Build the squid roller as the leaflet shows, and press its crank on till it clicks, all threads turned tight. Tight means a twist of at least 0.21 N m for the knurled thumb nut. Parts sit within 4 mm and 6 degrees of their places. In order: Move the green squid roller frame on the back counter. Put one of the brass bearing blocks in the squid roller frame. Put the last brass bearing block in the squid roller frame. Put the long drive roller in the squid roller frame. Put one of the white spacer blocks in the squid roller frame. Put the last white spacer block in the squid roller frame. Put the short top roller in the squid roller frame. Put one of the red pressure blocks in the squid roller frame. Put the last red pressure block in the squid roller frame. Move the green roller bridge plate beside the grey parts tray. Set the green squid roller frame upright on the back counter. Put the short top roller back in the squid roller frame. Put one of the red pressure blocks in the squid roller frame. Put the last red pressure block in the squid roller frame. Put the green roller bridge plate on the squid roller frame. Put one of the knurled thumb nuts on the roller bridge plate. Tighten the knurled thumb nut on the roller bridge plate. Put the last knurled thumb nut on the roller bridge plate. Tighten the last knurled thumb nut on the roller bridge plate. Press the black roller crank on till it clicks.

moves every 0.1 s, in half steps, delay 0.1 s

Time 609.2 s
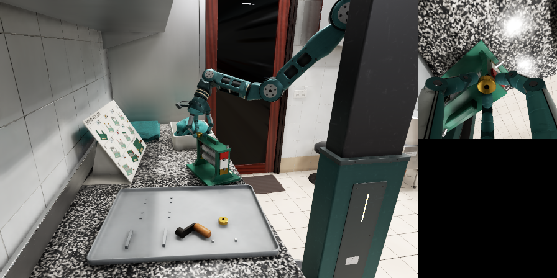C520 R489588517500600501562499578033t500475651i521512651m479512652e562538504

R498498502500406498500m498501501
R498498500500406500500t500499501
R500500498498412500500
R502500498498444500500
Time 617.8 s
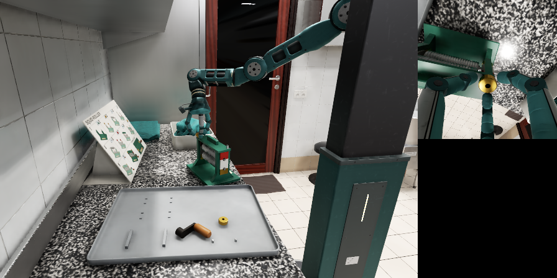C520 R489588517500600500481500598037t500473653i523513652m477513652e546519510

R500500500t500505500i496498500
R500500502500504500500t500504500i496498500m504498500
R500500502500510500500t500505498i494496497m505497498
R500500502500542500500t500513494i485491492m514492493
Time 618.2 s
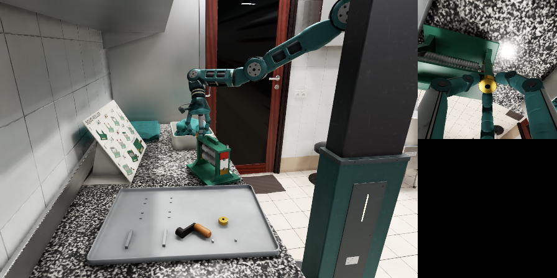C520 R489588517500600500483500598029t500478653i520512653m481511652e547519510

R500500502500576500500t500512494
R500500502500592500500t500512494
R500500502500594502500t500513494i485491492m514492492
R500500500502594502500t500515493i483490491m517490491
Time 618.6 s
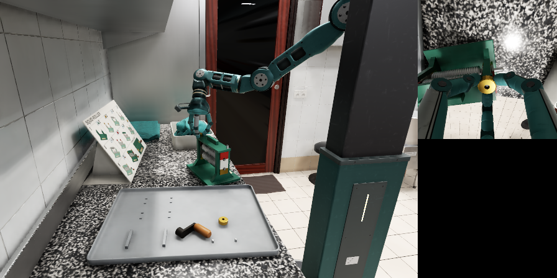C520 R489589517501600500529500596024t500479652i518510651m483510651e555530508

R500498500502594500500t500517492i482489489m518489489
R500498502500594500500t500518491i479488488m520488488
R500500502500594502500m520488488
R500498502500594502500i480488488m520488488
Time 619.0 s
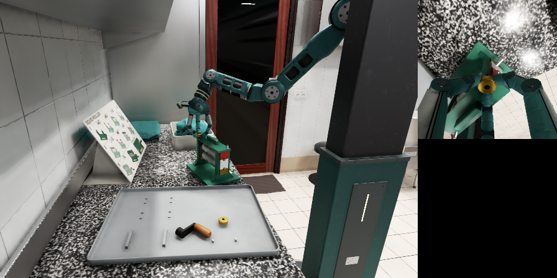C520 R489589517501600500584499554023t500479652i517510651m483510651e565541502

R500498502500588500500m520488488
R500498502500556500500
hold
R500498502t500516493i483490491m517489490
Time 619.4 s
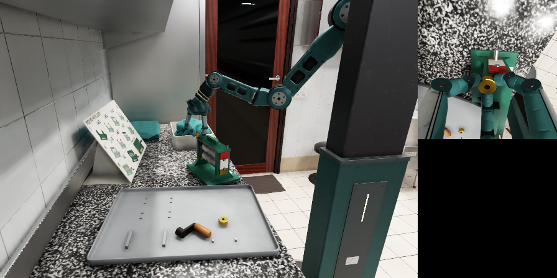C520 R489589516500600499600500498023t500480652i517510651m483510651e569545497

R500498502502500500500t500518491i481488488m519488488
Rm519487488
Rm519488488
Rt500513494i485491492m515490492
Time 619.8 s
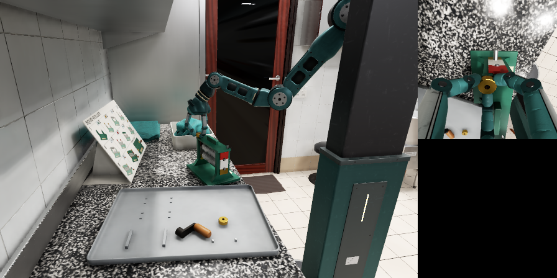C520 R489589516500600500600500496023t500480652i517510651m483510651e569545497

R500498502500498500500t500504498i495497498m505497498
R500498502500496500500t500499500i501500500m499500500
Rt500499500
R500500502500490498500t500498500i501501500m499501500
R502502500500458498500t500498500i502501500m499501500
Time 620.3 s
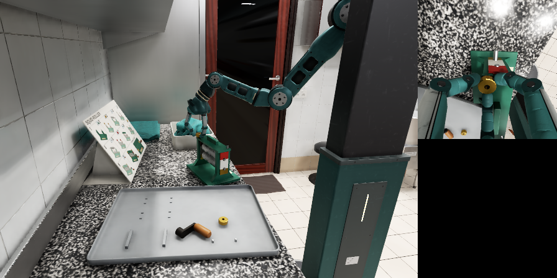C520 R489588517499600501600501497027t500478652i519511652m481511652e569545497

R502502500498424498500t500497500i503502500m499501499
R500500500498408500500i502501500
R500500502498404500500
R500500500500404500500t500499500i502501500m498501501
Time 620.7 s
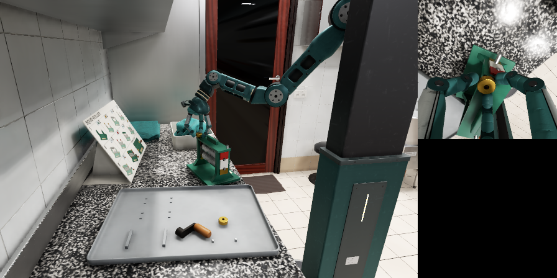C520 R489589517500600500590500543032t500475652i521512652m479512651e566542501

R500498500500404500500t500499500
R500500500500406500500t500498500m498501501
R498500500500406500500i501501501
R498500500500406500500
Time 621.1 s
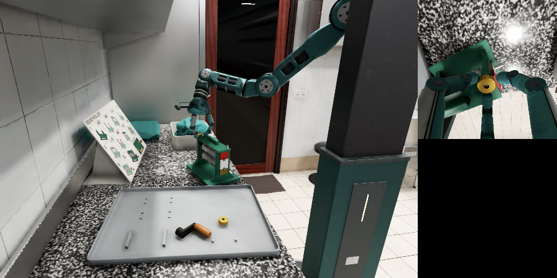C520 R489589517500600501540499592035t500474652i523513652m478513652e557533507

R500498500498412500500
R502498500498444498500
hold
hold
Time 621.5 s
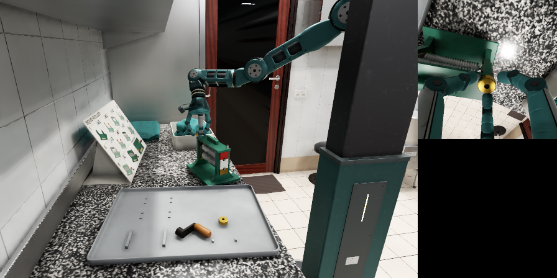C520 R489588517500600500482500598037t500473652i523514653m477513652e547519510

hold
R500500498t500504501i495497500m503498501
R498500498500502500500
R498500500500504500500t500504500i495497500m504498500
